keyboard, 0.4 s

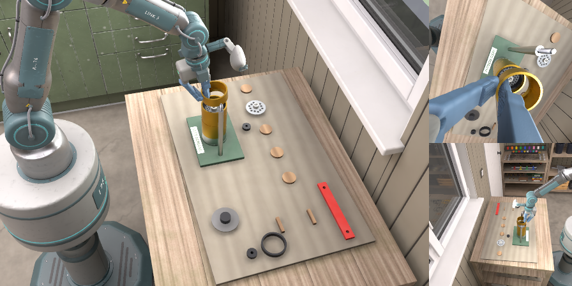R -31 956 991, 12 99 4, 93 -12 34, 6. Base. Camera 1182, 0 77 64, 100 0 0

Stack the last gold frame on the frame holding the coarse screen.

> f19 s2 x6
